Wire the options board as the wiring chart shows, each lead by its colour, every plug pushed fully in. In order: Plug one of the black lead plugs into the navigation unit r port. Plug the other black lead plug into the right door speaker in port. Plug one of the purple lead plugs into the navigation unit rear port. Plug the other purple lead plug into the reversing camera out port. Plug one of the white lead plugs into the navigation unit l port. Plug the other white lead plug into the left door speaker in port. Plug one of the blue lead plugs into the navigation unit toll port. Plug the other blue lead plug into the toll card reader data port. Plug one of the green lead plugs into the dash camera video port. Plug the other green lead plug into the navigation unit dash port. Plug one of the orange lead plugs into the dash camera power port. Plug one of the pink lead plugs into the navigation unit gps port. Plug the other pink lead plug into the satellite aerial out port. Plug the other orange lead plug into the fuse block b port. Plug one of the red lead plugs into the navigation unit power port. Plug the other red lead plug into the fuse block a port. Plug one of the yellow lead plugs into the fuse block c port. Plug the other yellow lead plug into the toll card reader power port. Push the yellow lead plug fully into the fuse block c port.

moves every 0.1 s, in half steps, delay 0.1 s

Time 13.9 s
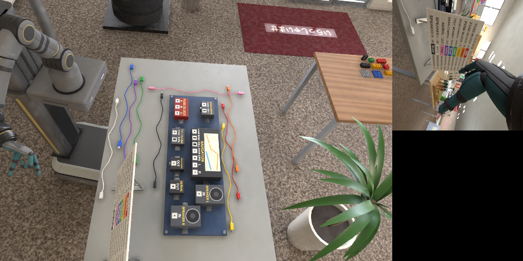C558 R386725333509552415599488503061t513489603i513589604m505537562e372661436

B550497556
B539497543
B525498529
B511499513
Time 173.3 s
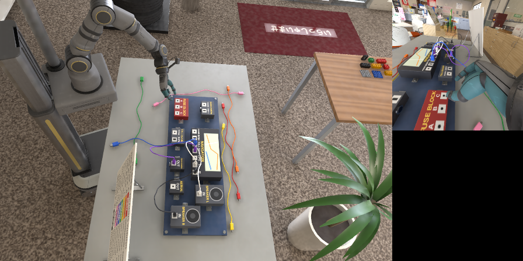C558 R500757453555580477465498407019t513517605i512561605m505537562e430664477

R399534405501572487500
R394536409497574488500
R389538418493574490500
R385538424491574489500
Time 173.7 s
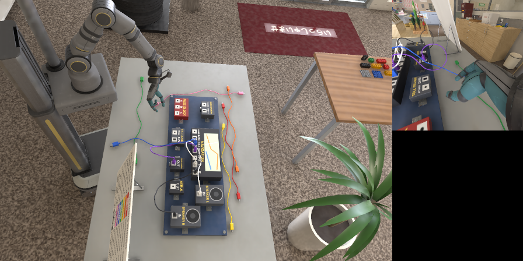C558 R483762436548576456430503429019t513517605i512561605m505537562e431665475

R382538432487572490500
R378538436484572494500
R375540444482572495500
R372542452479570498500
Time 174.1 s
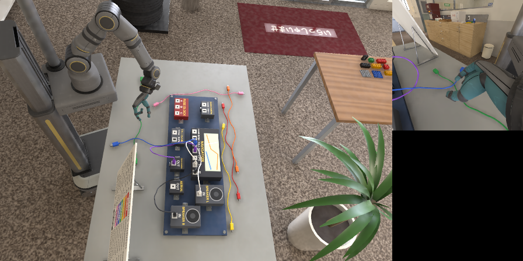C558 R465768425532570436409504459019t513517605i513561605m505537562e435668473

R371546461477568502500
R380550470476564504500
R408558480480550504500
R441562489
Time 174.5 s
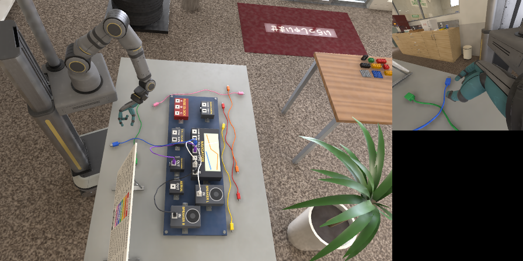C558 R445775419507562422400501493019t513517605i512561605m505537562e442674471

R471550493494516501500
hold
hold
hold
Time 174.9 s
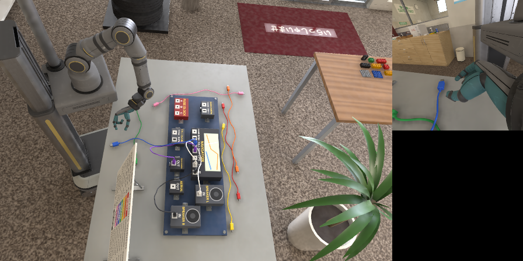C558 R440782417498559419400500503019t513517605i512561605m505537562e449682470

hold
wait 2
R486480498501510502500
R470464491500520504500
R455456487500530504500
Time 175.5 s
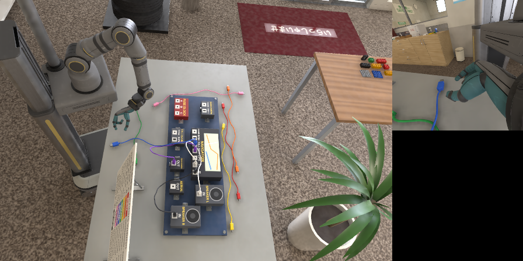C558 R439781417497559419400500504019t513517605i513561605m505537562e449682470

R450462485500534504500
R460476489500526504500
hold
hold
